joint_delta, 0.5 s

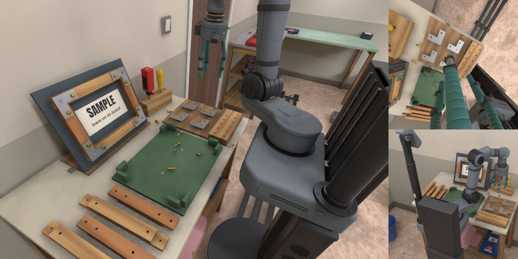R joints 34 -4 2 109 -23 83 -32, 429 -221 235, 0 1 -100, -36 -93 0, 79. Torso joints 779. Base. Camera 126 565 582, 32 -72 -62, -89 -45 7

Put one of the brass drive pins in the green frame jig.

R511629635594595215824464
